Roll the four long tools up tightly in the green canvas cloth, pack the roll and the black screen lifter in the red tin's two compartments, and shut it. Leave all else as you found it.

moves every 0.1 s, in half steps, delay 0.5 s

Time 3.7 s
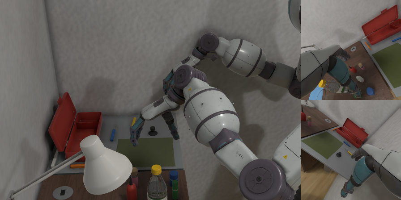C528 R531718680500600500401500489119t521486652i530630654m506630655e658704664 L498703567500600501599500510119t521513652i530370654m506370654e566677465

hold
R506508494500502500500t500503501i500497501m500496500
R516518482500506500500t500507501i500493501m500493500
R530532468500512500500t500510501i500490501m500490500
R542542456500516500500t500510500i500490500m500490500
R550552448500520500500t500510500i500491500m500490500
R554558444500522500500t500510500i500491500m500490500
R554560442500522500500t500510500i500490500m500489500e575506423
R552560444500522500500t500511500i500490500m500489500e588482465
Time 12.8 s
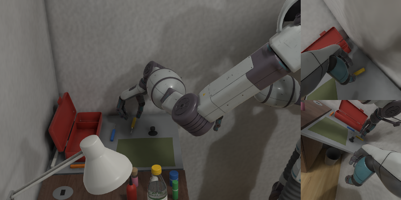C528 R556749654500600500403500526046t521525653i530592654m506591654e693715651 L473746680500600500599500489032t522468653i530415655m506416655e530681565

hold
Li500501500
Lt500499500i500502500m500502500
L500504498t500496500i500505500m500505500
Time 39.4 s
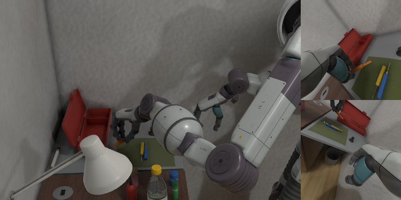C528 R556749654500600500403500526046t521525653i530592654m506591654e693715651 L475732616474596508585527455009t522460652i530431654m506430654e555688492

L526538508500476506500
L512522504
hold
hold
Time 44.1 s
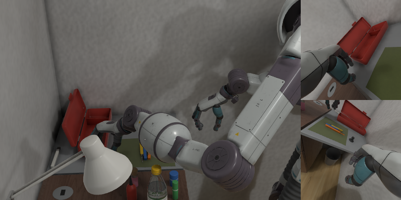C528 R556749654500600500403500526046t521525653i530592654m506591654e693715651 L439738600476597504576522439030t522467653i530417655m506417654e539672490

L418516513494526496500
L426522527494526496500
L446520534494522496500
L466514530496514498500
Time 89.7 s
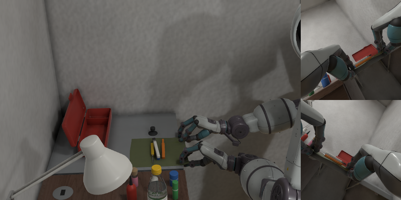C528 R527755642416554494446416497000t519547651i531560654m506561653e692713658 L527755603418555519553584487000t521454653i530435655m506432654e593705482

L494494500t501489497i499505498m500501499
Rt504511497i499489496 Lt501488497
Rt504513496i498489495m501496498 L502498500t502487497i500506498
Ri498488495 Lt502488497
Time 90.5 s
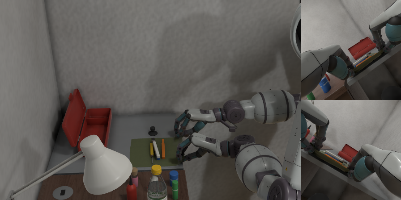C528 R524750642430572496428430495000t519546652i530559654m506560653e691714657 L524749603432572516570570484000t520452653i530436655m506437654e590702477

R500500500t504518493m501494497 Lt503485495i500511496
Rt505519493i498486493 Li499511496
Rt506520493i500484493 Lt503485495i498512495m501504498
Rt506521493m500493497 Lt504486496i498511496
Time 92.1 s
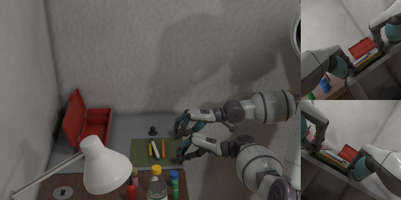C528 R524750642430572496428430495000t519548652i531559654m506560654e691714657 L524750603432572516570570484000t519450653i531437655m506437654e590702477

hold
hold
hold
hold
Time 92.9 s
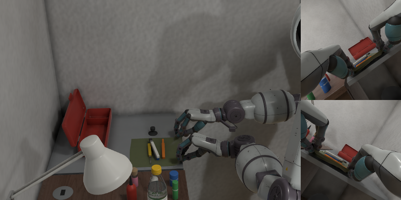C528 R524750642430572496428430495000t519548652i531559654m507560654e691714657 L524750603432572516570570484000t519450653i530437655m506437654e590702477

hold
hold
hold
hold
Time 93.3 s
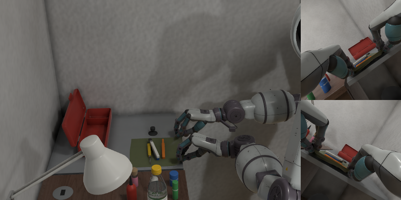C528 R524750642430572496428430495000t519548652i531559654m507560654e691714657 L524750603432572516570570484000t519450653i530437655m506437654e590702477

hold
hold
hold
hold
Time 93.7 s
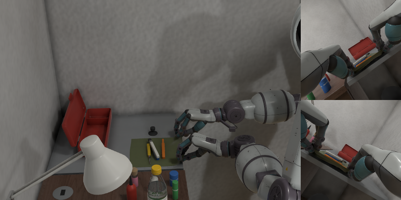C528 R524750642430572496428430495000t519548652i531559654m507560654e691714657 L524750603432572516570570484000t519450653i530437655m506437654e590702477

hold
hold
hold
hold
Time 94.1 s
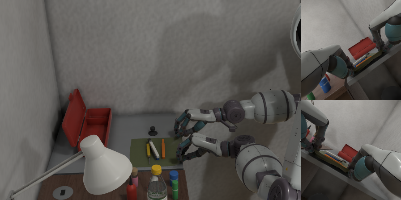C528 R524750642430572496428430495000t519548652i531559654m507560654e691714657 L524750603432572516570570484000t519450653i530437655m506437654e590702477

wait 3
R506512500498500508500t506523491i498483492 L508512498502500510500t504486496i499510497m500503499
R514524500498500518500t504512495i498495497m499502498 L516526498504500518500t502504500i500493501m500487502
R520530502500500522500t503492500i500516501m499513500 L522534500504500522500t502533502i501464503m500461503
R516526502500500520500t503480502i501528501m500525501 L518528500504502520500t501547502i500453501m500448500
R514522502t503477502i501527500m500521501 L518526498500504504500t501549502i500457497m500462498
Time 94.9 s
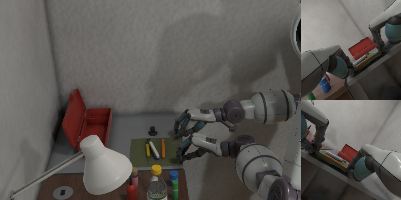C528 R524750642430572496428430495000t519548652i531559654m507560654e691714657 L524750603432572516570570484000t519450653i530437655m506437654e590702477

R512512502500500498500t500486502m500516501 L510508496496504488500t501530497m500481497
R510498500502498480500t500495500i500505500 L508494494492504472500t501513498
R510490498502498464500 L508488494490506460500e482476466
R510484502502498458500m500501500 L504482496488508456500e470472468
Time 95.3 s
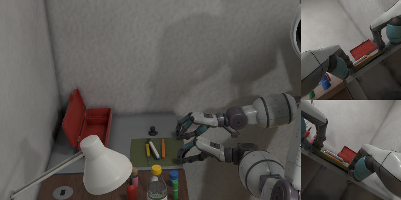C528 R527754642422562495438422496003t520545651i529568654m506569653e693713658 L527753603424562518560578486030t520462654i530414658m505410657e594704480

R510486504502500458500 L498482500488506456500e466476480
R508482514502502464500 L484472516490498460500e462492510
R510478520502502472500 L468460532492490462500e458508542
R512474530500504480500 L456454542492486462500e449518566
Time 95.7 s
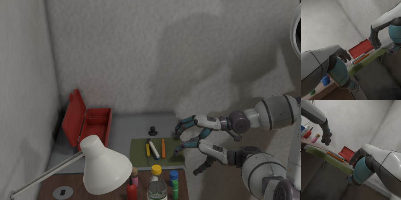C528 R529756643427568495432427495043t522526653i530590654m506589655e695712659 L530756602432572517569570481101t521503653i530382654m505381654e593701475

R510470536500506486500 L450452548490484462500e443518582
R510472538500508488500 L446458548490484462500e441516592
R508468538502508490500 L440462546492484466500e443510594
R510478532500506490500 L442482538496486474500e455508580
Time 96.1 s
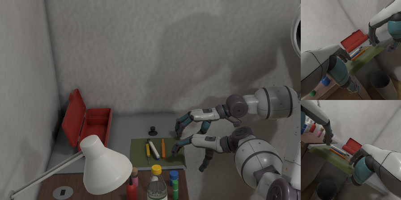C528 R532752645451587497413451494043t522526653i530589655m506590655e694712659 L528750604461591511588540477102t521503653i530381654m505381654e585699477

R506478528500504492500 L440490534498486486500e465504566
R504488516 L440500530498486492500e472502560
L438502530500488494500e474500556
R500500502 L440508528500488494500e476500552
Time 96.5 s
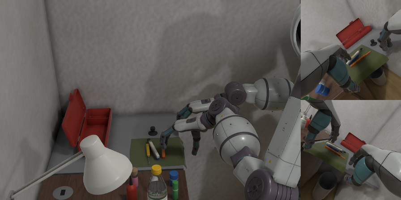C528 R535747652458591499409458498043t522526653i530589655m506590655e694712661 L519742613484599503597516484102t521503653i530381654m505381654e573703495

L442508526500490494500e476498550
L458514520500492496500e484498536
L476522510
L492526504
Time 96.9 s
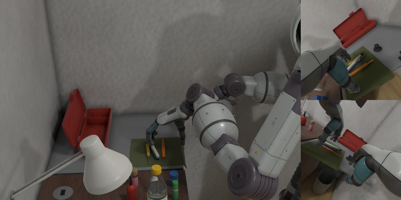C528 R536743657462593500407462500043t522526653i530589655m506590655e694711663 L506741620496600500600504494102t521503653i530381654m505381654e566703509

L498526498
L500518498
L500510500
L500506500
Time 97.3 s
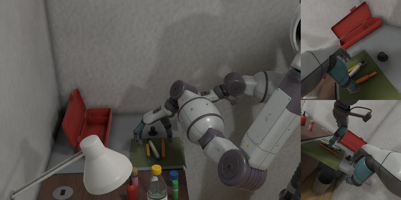C528 R536744657463593500407463500043t522526653i530589655m506590655e693711663 L496744625500600500600500501102t521503653i530381654m505381654e562703517

L500506500
L500506500
hold
L500504500
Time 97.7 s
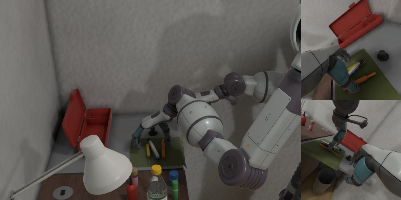C528 R536743657462593500407462500043t522526653i530589655m506590655e693711663 L495749625500600500600500501102t521503653i530381654m505381654e563703517

L500506500
L500506500
L500506500
L500504500
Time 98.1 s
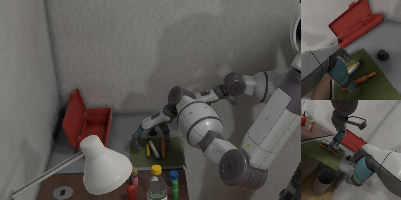C528 R536743657462593500407462500043t522526653i530589655m506590655e693711663 L495750625500600500600500501102t521503653i530381654m505381654e564704517

L502506500
L500506500
L500506500
hold
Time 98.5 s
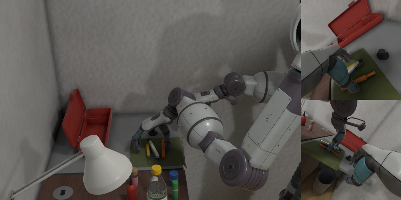C528 R536744657462593500407462500043t522526653i530589655m506590655e694711663 L495751625500600500600500501102t521503653i530381654m505381654e564704517

hold
hold
hold
L502500500t500499500i500504500m500502500
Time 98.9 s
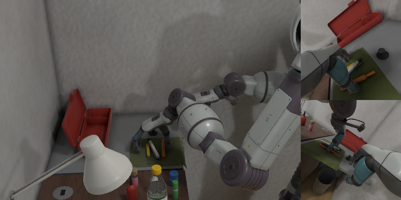C528 R536743657462593500407462500043t522526653i530589655m506590655e694711663 L495752625500600500600500501102t521503653i530381654m505381654e564704517

L504500498500502500500t500495500i500507500m500505500
Lt500492500i500510500m500509500
L502500500t500490500i500510500m500510500
L504500500t500490500i500510500m500511500
L504502500t500489500i500510500m500510500
L504502500t500490500i500511500m500511500
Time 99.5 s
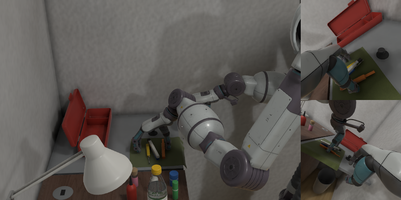C528 R536743657462593500407462500043t522526653i530589655m506590655e693711663 L496752625500600500600500500094t521500653i530387654m505385654e565704517

L504500500t500490500i500511500m500511500
Lt500491500i500511500m500511500
L502500498t500491500i500504500m500506500
L504500498t500491500i500504500m500505500
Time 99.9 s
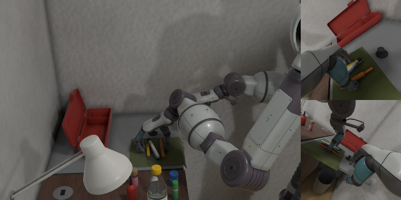C528 R536743657462593500407462500043t522526653i530589655m506590655e693711663 L496752625500600500600500500070t521489653i530399654m505397654e565704516

L504500500t500501500i500501500m500501500
L504500500t500498499i500505500m500503500
Lt501493498i500508499m500505499
L502502500
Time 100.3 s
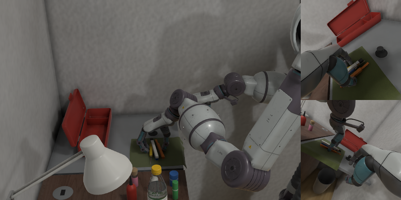C528 R536743657462593500407462500043t522526653i530589655m506590655e693711663 L497752625500600500600500500045t521476653i530411654m505410654e565704516

L504502500t501493499i500506499m500504499
hold
L504500498t500493499
Lm500503500
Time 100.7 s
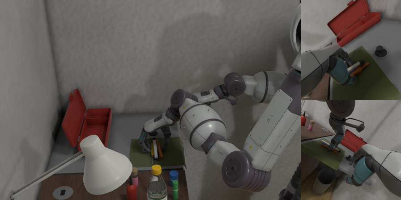C528 R536744657462593500407462500043t522526653i530589655m506590655e694711663 L498752625500600500600500500037t521472653i530416654m506414654e566705516

L504502500t500498501i499496501m500498501
hold
L504502500i500496500m501498500
Lt500498500
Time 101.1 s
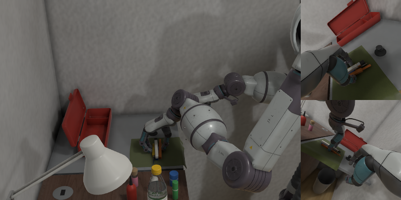C528 R536743657462593500407462500043t522526653i530589655m506590655e694711663 L499753625500600500600500500035t522472653i530417654m505415654e566705516

Li500501500
hold
hold
Lm500501500
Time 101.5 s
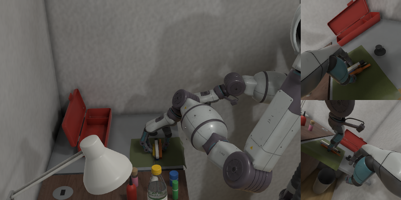C528 R536744657462593500407462500043t522526653i530589655m506590655e694711663 L500752625500600500600500500037t521470653i530412655m506412655e567705516

Lm500502500
hold
Li500502499m499502499
hold
L504498500
L510496498m500502500
L516496498500502500500e500498492
L518498498
L520500498i501501500
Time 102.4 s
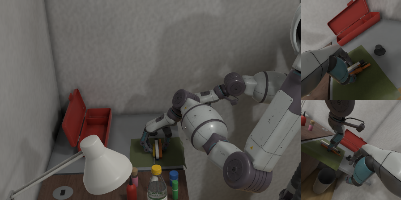C528 R536744657462593500407462500043t522526653i530589655m506590655e694711663 L500752625500600500600500500036t521470653i530413655m506413655e567705516

L520502500t500498499
L518502500
L514504500m501502499
hold
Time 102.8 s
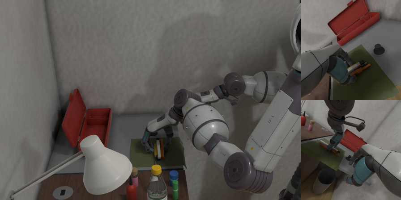C528 R536743657462593500407462500043t522526653i530589655m506590655e693711663 L502752625500600500600500499037t521471654i530414654m505414655e567705514

Li499501500
hold
Lt500497500
Rt500498500i500502500m500502500 Lt499500500i500499500m500498500
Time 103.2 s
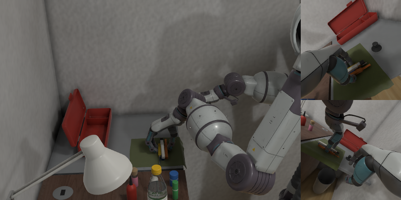C528 R536743657462593500407462500043t522526653i530589655m506590655e693711663 L506752624500600500600500499037t521471653i531414654m505414655e569706513

Lt500504500i500495500m500494500
Li500494500m500494500
Lt500504500
Li500499500m500499500
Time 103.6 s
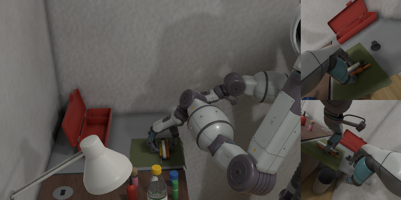C528 R536743657462593500407462500043t522526653i530589655m506590655e693711663 L506752624500600500600500499037t521471653i530414655m506414654e569706513

hold
hold
hold
L500496500
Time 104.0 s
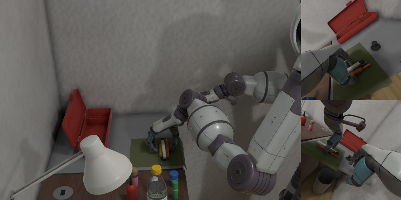C528 R536743657462593500407462500046t522525653i530591655m506591655e694711663 L506752624500600500600500499047t521476653i530408655m506408654e569706514

L500484500
R500500498 L502472498
R498508490500500502500 L510464492500502502500
R496516478500498506500 L522462484500506508500e498494470
R494524470500494508500 L542474466500512516500e512492440
R492528466500494510500 L558486452502516522500e529490414
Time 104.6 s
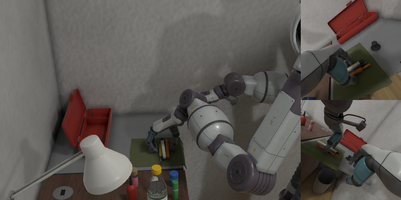C528 R536744657462593500407462500046t522525653i530591655m506591655e694711663 L506751624500600500600500499047t521476653i530408655m506408654e569706514

R490528462500494512500 L566500447502518524500e539488402
R492530462500494512500 L564514449504520528500e543486402
R492530466500494512500 L556528452506518530500e547484408
R490528474500494512500 L550538454508516532500e549482416
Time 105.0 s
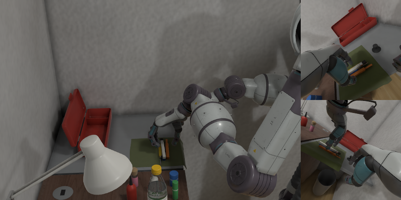C528 R535747653459591499409459498047t522524653i530591655m506591655e694712661 L511744620493600500600507495047t521476653i530408655m506408654e570705507

R490522484498496520500 L548542456508516532500
R492520492498500528500 L546546458508516532500
R494518498498502532500 L532540470508510536500
R494518498498500532500 L514534484510502538500e538506490
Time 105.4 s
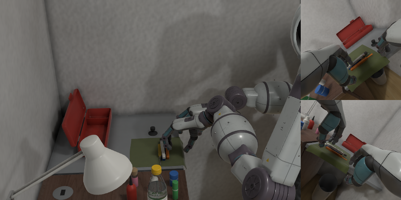C528 R533753645452587497413451494047t522524653i530591655m506591655e695712658 L523746610473596505595527482047t521476653i530408655m506408654e579702486

R492520500496500532500 L502532496512496540500e530518514
R488518502496502532500 L492530502512494542500
R486516500498502526500 L490528504510494540500
R478506498500500520500 L482518508510494536500
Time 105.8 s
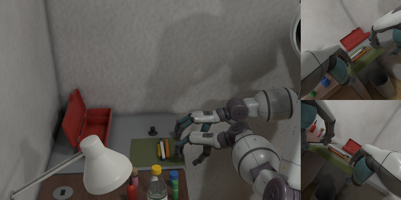C528 R530757643434575496425434494047t522524653i530591655m506592655e695712658 L531754601448584515581554476047t521476653i530408655m506408654e589699473

R476502496500500516500 L478512512506498528500
R480504496498500512500 L476506514504500520500
L484502510502500510500
R498500500500500502500
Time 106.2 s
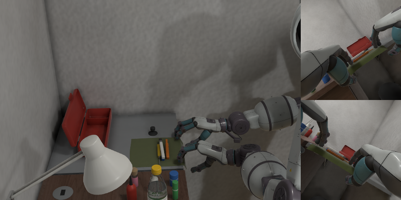C528 R528759643421561495439420496047t522524653i530591655m506592655e693713659 L529758601427566518564575484047t521476653i530409655m506408654e594703478

hold
hold
hold
L498500500
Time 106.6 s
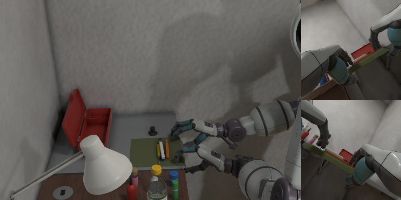C528 R523759642416553494447415497047t522524653i530591655m506592655e688714658 L524759604418553519552585488047t521476653i530409655m506408654e594706485

R498500502 L496500500
hold
R498500500
hold
